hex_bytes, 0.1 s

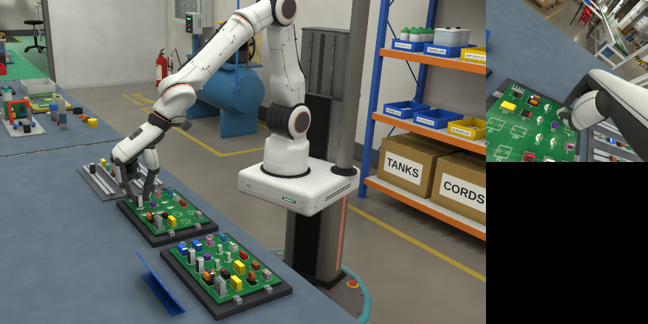R -264 544 1198, 5 100 1, -91 5 -42, 3, tips 22 47 176, 23 80 178, 9 64 89, -15 61 80, -31 59 73. Base. Camera 605, 1 35 94, 100 -3 0

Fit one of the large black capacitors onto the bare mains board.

7FC802803800800800FFF800800800800800800800800800800800800800800800800800800
